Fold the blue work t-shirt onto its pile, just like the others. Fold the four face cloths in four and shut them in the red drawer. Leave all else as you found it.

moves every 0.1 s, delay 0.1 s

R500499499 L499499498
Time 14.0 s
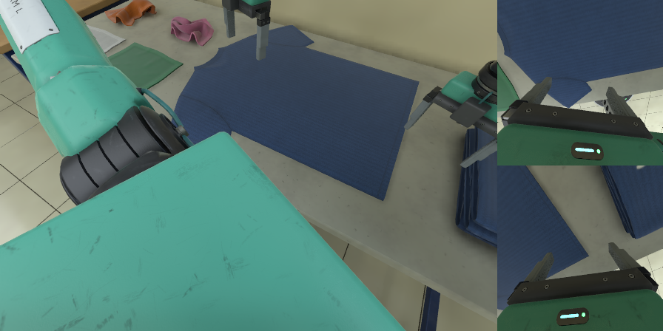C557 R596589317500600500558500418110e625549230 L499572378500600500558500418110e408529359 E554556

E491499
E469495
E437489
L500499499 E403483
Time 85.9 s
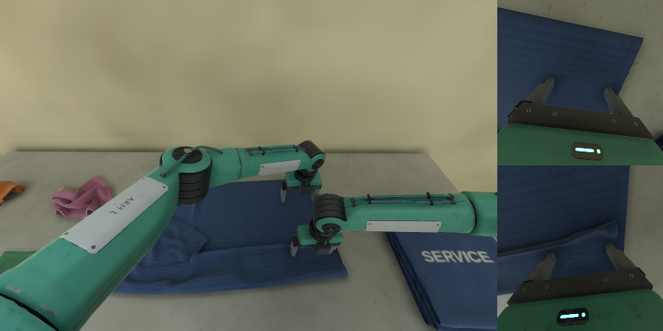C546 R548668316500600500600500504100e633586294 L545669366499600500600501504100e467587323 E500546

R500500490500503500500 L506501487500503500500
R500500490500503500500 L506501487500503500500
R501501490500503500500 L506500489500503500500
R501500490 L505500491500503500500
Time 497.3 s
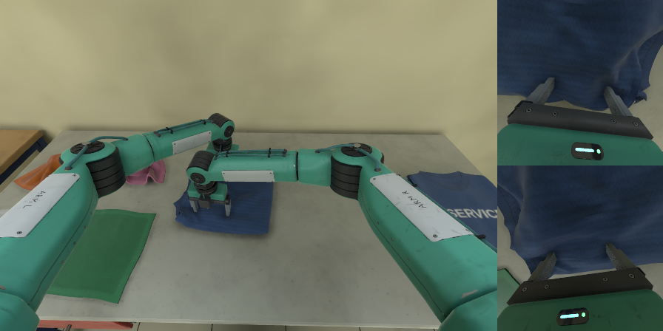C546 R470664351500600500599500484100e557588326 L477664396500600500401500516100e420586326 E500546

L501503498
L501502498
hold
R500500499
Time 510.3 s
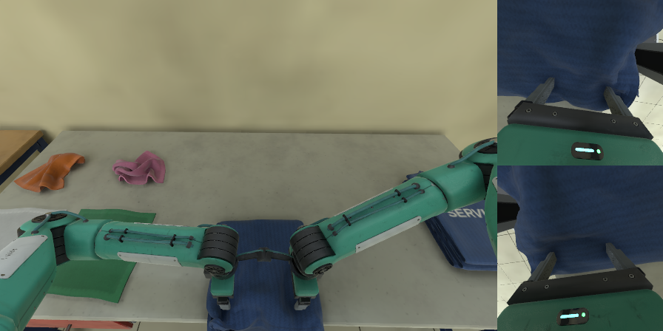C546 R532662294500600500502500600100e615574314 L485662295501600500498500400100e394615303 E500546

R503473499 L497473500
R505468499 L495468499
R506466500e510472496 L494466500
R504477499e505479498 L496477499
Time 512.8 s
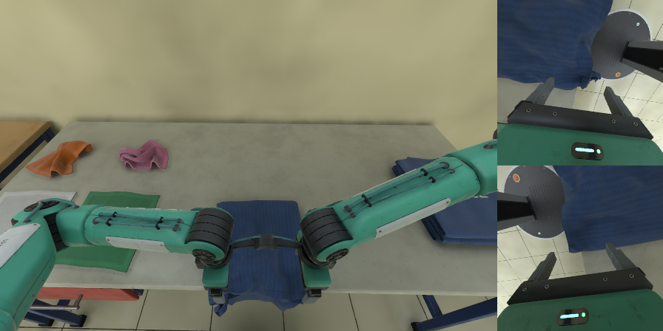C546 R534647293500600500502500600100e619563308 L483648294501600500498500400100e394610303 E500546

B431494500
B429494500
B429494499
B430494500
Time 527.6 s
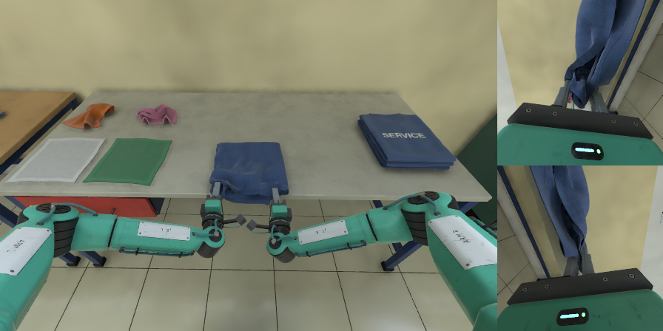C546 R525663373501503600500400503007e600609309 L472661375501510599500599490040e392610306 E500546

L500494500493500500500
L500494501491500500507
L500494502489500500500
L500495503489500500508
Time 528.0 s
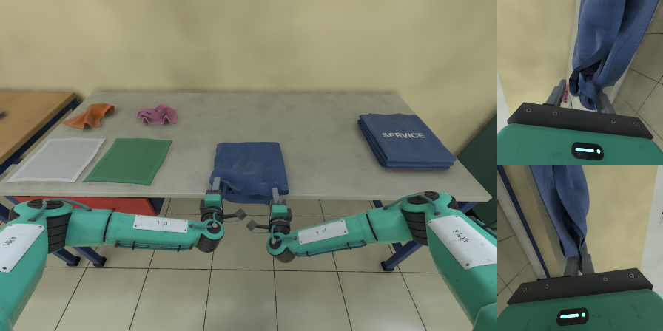C546 R525663373501503600500400503007e600609309 L472659376501520598500598480055e390608306 E500546

L501495504489500500500e498486507
L501496504489500500507e499486507
L501497504489500500500e500487507
L500498505490500500500
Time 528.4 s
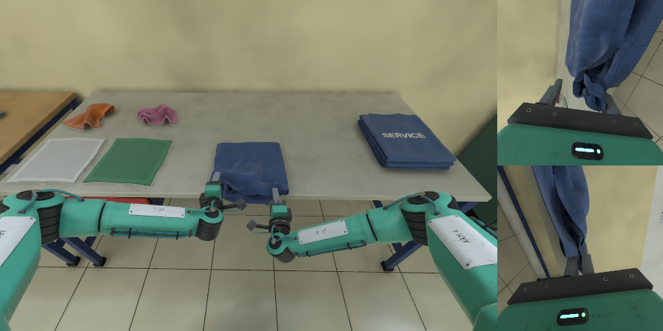C546 R525663373501503600500400503007e600609309 L473657378501535594500594465070e389602308 E500546

L500498505493500500500
L500499505495500500500
L500500505497500500500
L501501505497500500500
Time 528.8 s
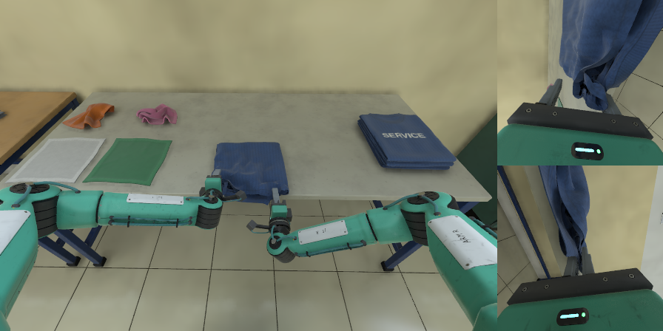C546 R525663373501503600500400503007e600609309 L473657380501546589500589454070e389599310 E500546

L501502505497500500500
L501501505497500500500
L500501503
hold
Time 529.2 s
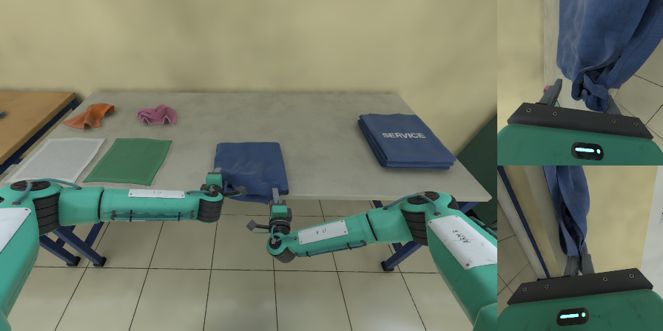C546 R525663373501503600500400503007e600609309 L473658383501550587500587450070e389598311 E500546

hold
hold
hold
L500500501497500501500
L499501503494500501497
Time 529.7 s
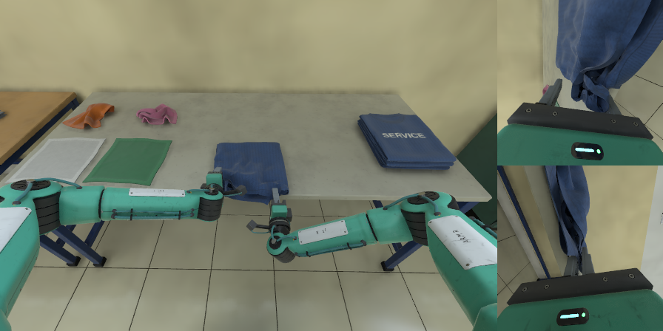C546 R525663373501503600500400503007e600609309 L473659383500551586499586449070e390598311 E500546

L500501503492500500500
L500502502492500500500
L500501501492500500500
L500502501493500500492
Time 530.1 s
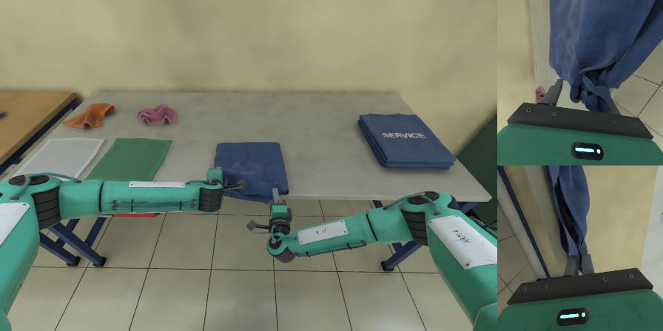C546 R525663373501503600500400503007e600609309 L473660384500561579499579439067e390595313 E500546

L501502499
L501502498499501500492
L500502497
L499502496501500500492
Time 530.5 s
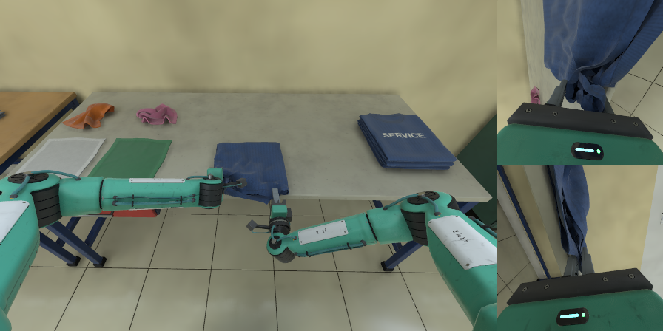C546 R525663373501503600500400503007e600609309 L473661384501564577499577436051e390595313 E500546

L500503495
L500503495501500500493
L500503495502500500500
L500502495502500500490e501501500
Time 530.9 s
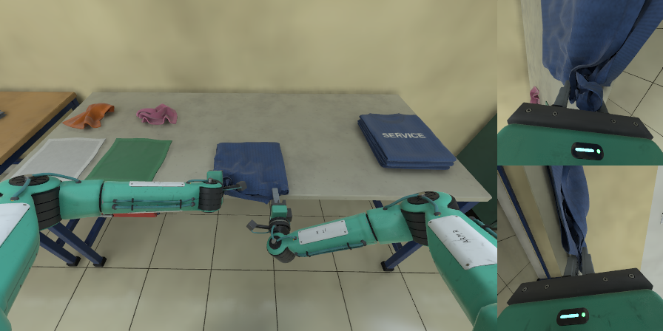C546 R525663373501503600500400503007e600609309 L473662382501562578499578438036e390596312 E500546

L500502496502500500500
L501501496503500500492
L500503495504500500500
L500503495504500500491
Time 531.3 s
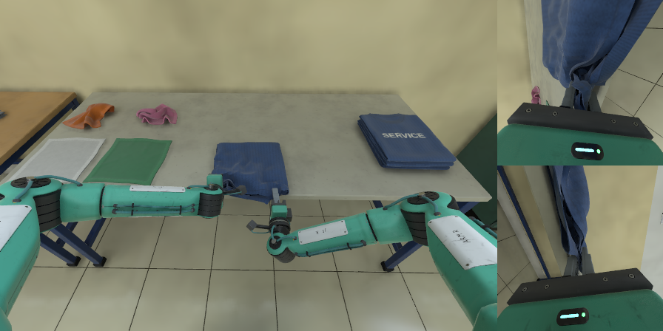C546 R525663373501503600500400503007e600609309 L473663381501560580499580440019e390597312 E500546

L499503495504500500500
L500503495504500500494
L500501497504500500494
L501500498503500500495
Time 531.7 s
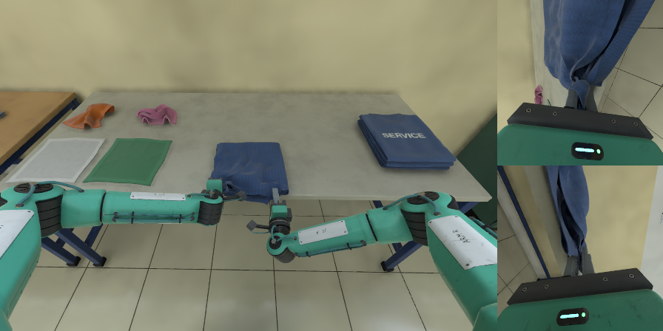C546 R525663373501503600500400503007e600609309 L473665379501554584499584446009e390600310 E500546

L500500498502500500495
L500500498501500500495
hold
hold
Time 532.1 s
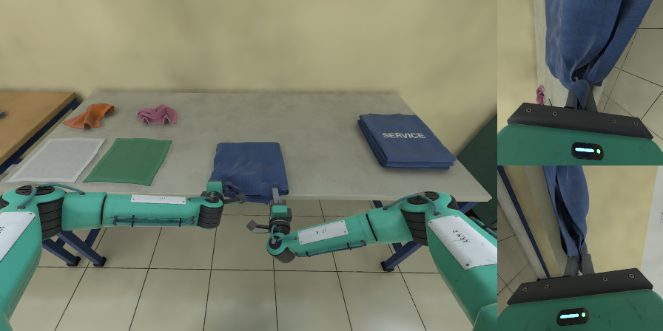C546 R525663373501503600500400503007e600609309 L473665379501553585499585447009e390601310 E500546

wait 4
R501494501495500500500 L500493500499500500500
R501488503489500500500 L500486501
R501484505487500500500 L500482502498500500500
R500483505487500500500e510478507 L500482502
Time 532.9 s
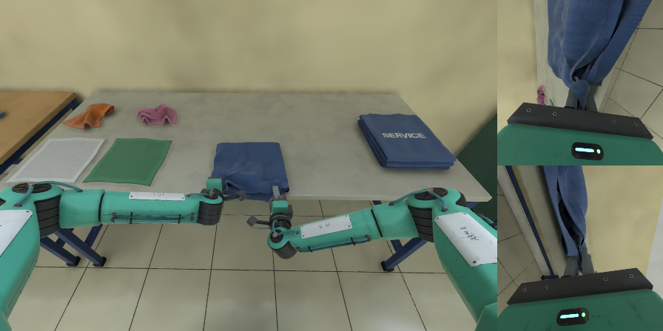C546 R526660374501515599501401515007e604604310 L473661380501555584499584445009e389598310 E500546

R500483505487500499500e509477507 L499481503498499500500
R501482505486500499500e509476506 L499481503
R501482505486500500500e508476506 L500480503499500499500
R500481506487500500500 L500480503498500499500
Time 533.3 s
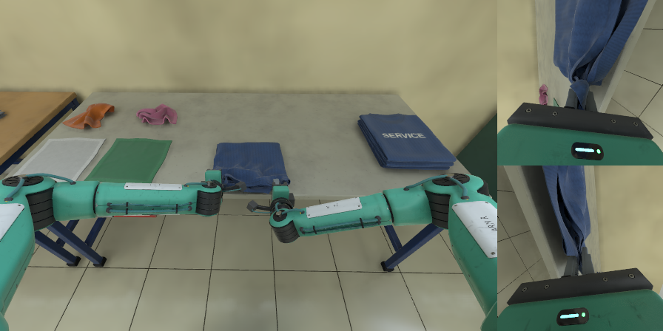C546 R526654376501532595500405532007e607597311 L472655381500556583499583444009e388595311 E500546

R500480506487500500500 L500479503495500500500
R501478507486500500500 L500477504492500500500e500478508
R501477508486500500500 L500476505491500500500
R501476508486500500500 L500476506490500500500
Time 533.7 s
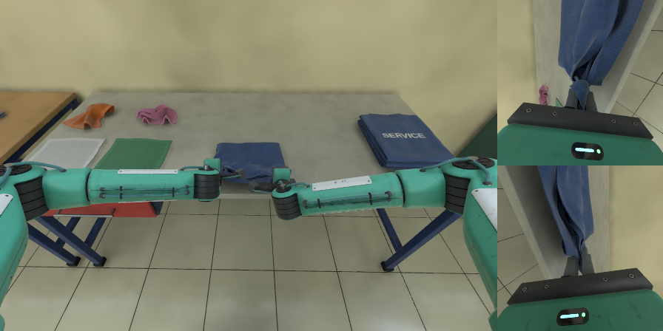C546 R526646379501550587500413550007e610587313 L472646383501563578500578437009e387589313 E500546

R500476508486500500500 L499476506490500500500
R500475509487500500500 L499474506490500500500
R501474509487501500500 L500473506490500500500
R501474509486501499500 L500474506490500500500
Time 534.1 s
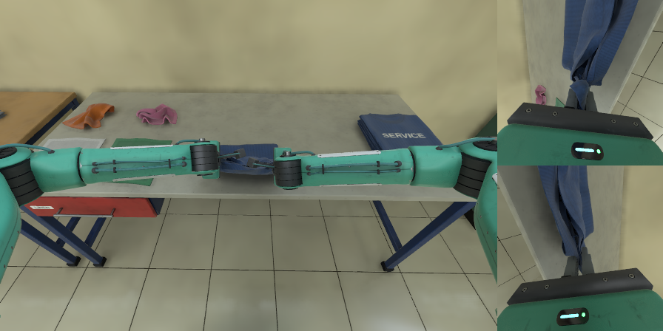C546 R526636383500565576501424565007e611576315 L472636386501573568499568427009e387580316 E500546

R500474509486500500500e495473506 L500474506490500500500
R500475509486500500500 L500474506490500500500
R501475509487500500500 L500474507490500500500
R501476508488500500500 L500475507490500500500
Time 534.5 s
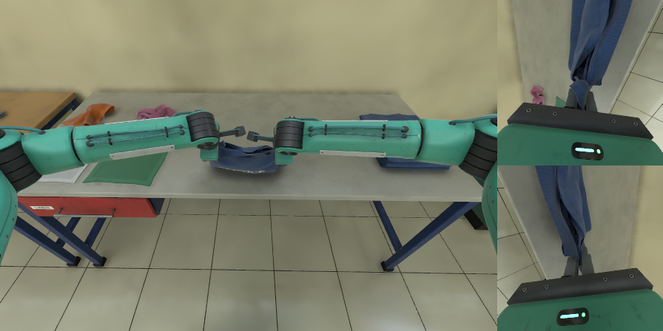C546 R526624388501580560501440580007e610564318 L472625389501583555499555417009e389570318 E500546

R501475509489500500500 L499475508490500500500e510483507
R501475509489500499500 L499475508491500500500e512482508
R500475510489501499500 L500475508491500500500
R500476509489501500500 L500475507490500500500
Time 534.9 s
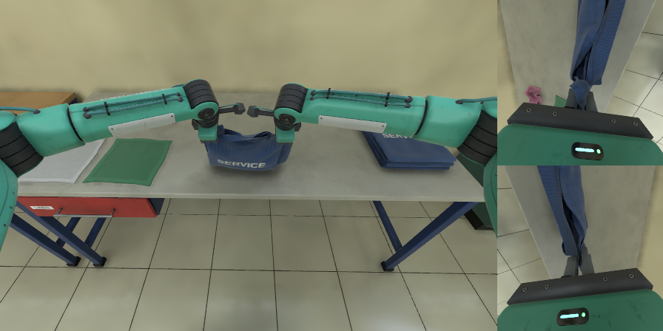C546 R526614392501589546501454589007e606557320 L472614393501590544499544410009e392562321 E500546

R500474508489500500500 L499474507490500500500
R502475506489500500500e485486506 L500475506490500500500
R501476504489500500500 L500475504490500500500
R500476502489500500500 L500475502491500500500
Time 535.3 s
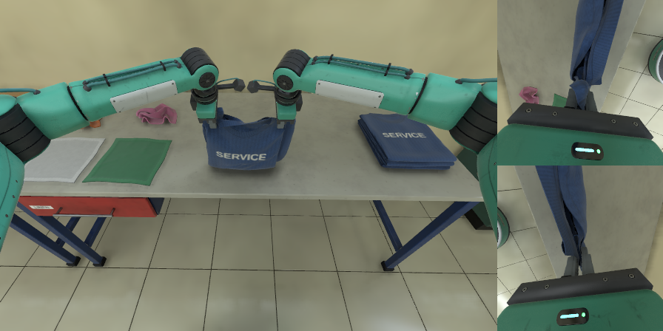C546 R526604395500595532501468595007e601551321 L472604396501595530499530405009e398557323 E500546

R500477500491500500500 L500476500492500500500
R500476499493500500500 L500476499493500501500
R501477499494500500500 L500476498493500501500
R500476499494500500500 L500476498494500500500
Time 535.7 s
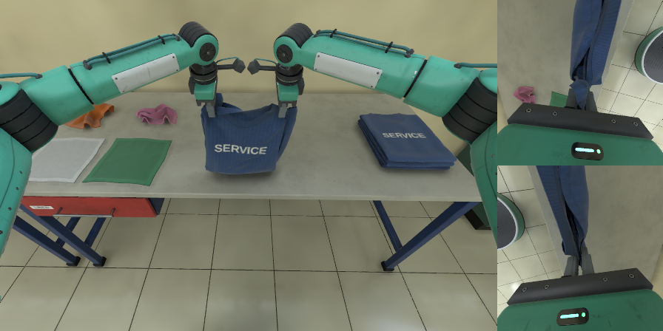C546 R526594395500598521501479598007e597548323 L472594396500598520499520402009e402553325 E500546

R500477498494501499500 L500477498494500500500
R500477498494501499500 L500477498494500500500
R500477497494500500500 L500477497494499500500
R500477496494500500500e487489502 L500478496494500500500e513487503
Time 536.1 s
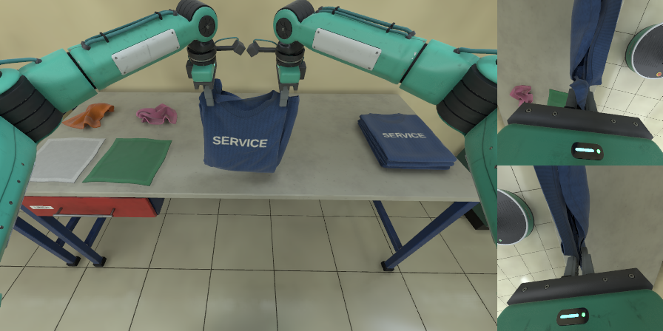C546 R526585395500599512501488599007e593544323 L472585396500599512499512401009e406548326 E500546

R501478496494500500500e486487502 L500477496493500500500
R500477496494500500500e485489502 L499477496493500500500
R500478495493500500500 L500478494494500500500
R500479494494500500500 L500479494495500500500
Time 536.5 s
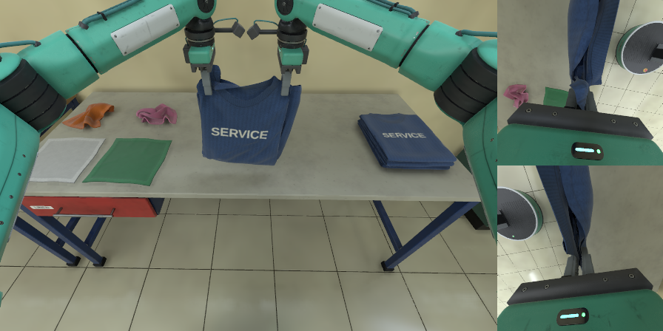C546 R526576394500600503501497600007e588539324 L472576394500600503499503400009e410543326 E500546

R500486495496500500500 L500486495496500500500
hold
hold
hold
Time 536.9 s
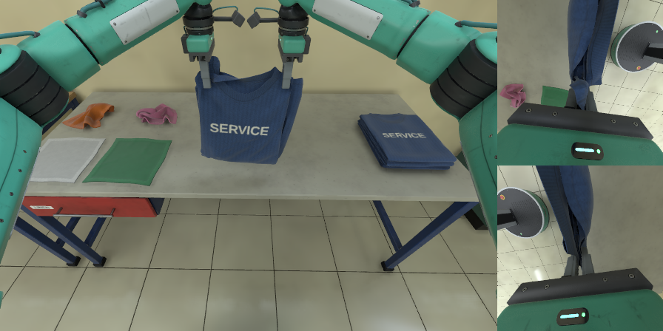C546 R526573393500600500501500600007e587537324 L472573393500600500499500400009e412542326 E500546

hold
hold
hold
hold
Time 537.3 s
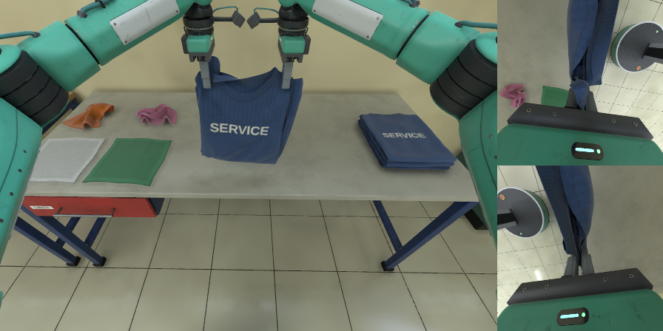C546 R526573393500600500501500600007e587537324 L472573393500600500499500400009e412542326 E500546

hold
hold
hold
hold
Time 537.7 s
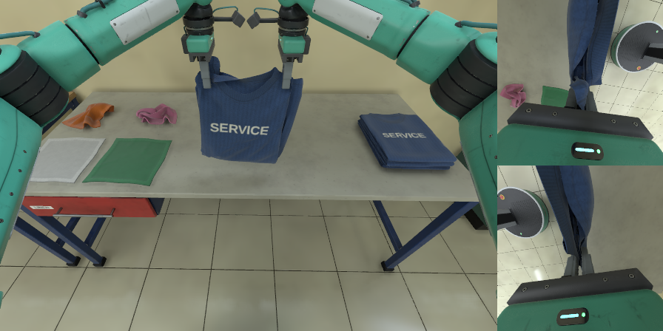C546 R526573393500600500501500600007e587537324 L472573393500600500499500400009e412542326 E500546

hold
hold
hold
hold
hold
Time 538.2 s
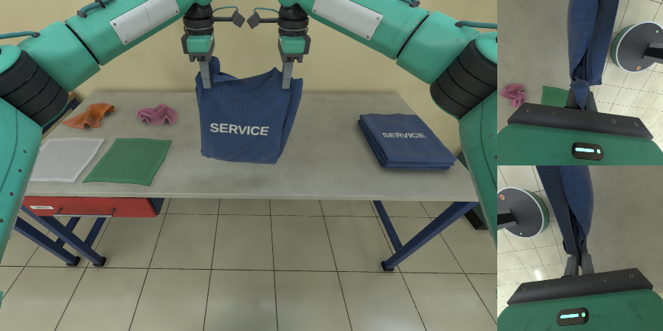C546 R526573393500600500501500600007e587537324 L472573393500600500499500400009e412542326 E500546

hold
R500499497
L500499497 B501500500
R500499496 L500499496 B502500500
R500499496 L500499496 B503500500
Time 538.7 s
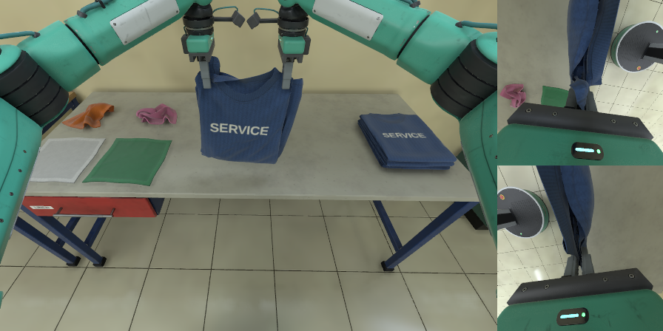C546 R526573393500600500501500600007e587537324 L472573393500600500499500400009e411542326 E500546

R501499496 L500499495 B504500500
R501499495 L500499494 B504500500
R500499494 L500499494 B505500500
R499498492 L499499493 B505500500
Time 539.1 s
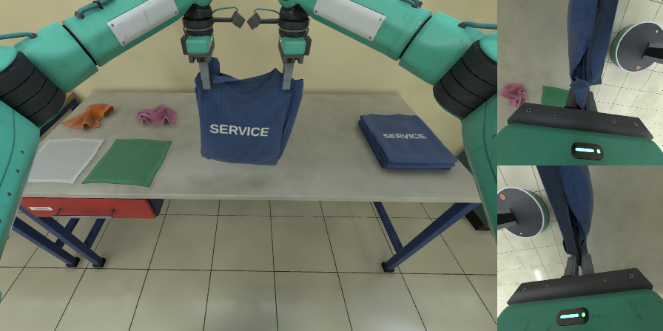C546 R526573391500600500501500600007e589538324 L472573392500600500499500400009e410542326 E500546

R500498492 L499498492 B506500500
R500499492 L499499491 B507500500
R500499491 L500498491 B508500500
R500499491 L500499491 B508500500
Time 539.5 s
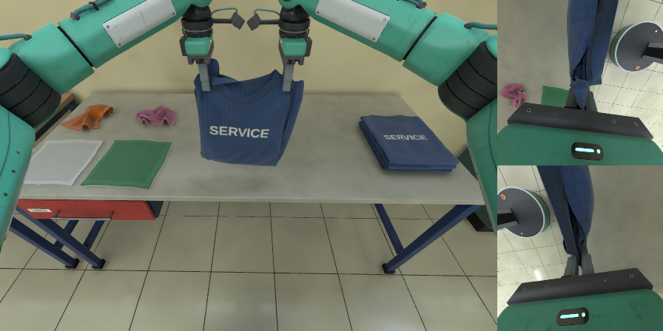C546 R526573388500600500501500600007e591538324 L472573389500600500499500400009e408542326 E500546

R500499490 L501499490 B508500500
R500499489 L500499489 B509500500
R500499488 L500498488 B510500500
R500499488 L499499488 B510500500
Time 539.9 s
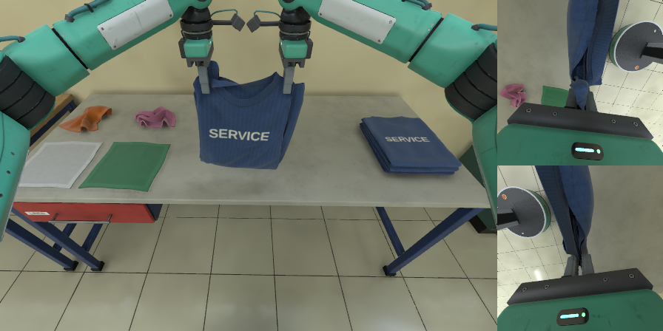C546 R526573385500600500501500600007e593538323 L472573386500600500499500400009e405543325 E500546

R500499488 L500499488 B511500499
R500499487 L500499487e495499498 B512500499
R500498486 L500498486 B512500500
R500499486 L500499486 B512500500
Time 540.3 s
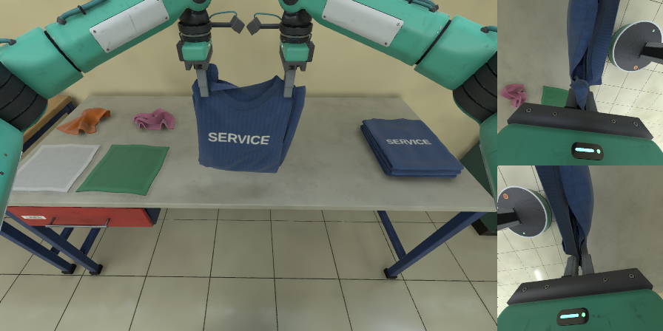C546 R526573381500600500501500600007e596538322 L472573381500600500499500400009e403543324 E500546

R500499485 L500499485499500500500 B513500500
R500498485e505498497 L500498485 B514500500
R500499485 L500499485 B514500500
R500499485 L500499484 B515500500
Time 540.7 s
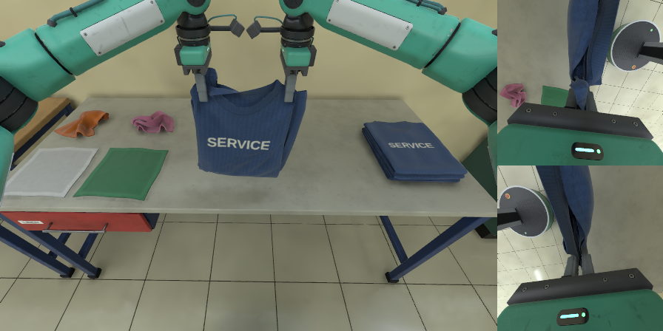C546 R526573375500600500501500600007e600537321 L472573375500600500499500400009e399543323 E500546

R500498484 L500498483 B515500500
R500498483 L499499483 B515500500
R500499483 L499499483 B515500500
R500498482 L500499482 B516500500
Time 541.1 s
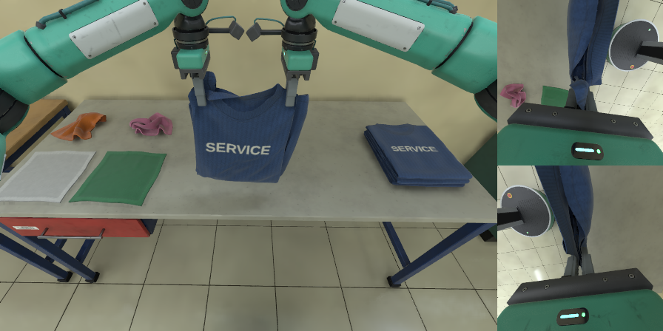C546 R526573368500600500501500600007e603538319 L472573369500600500499500400009e396544322 E500546

R500499482 L500499483e494498497 B517500499
R500499483 L500499483 B517500499
R500499483 L500498482 B517500500
R500499481 L500499481 B517500500
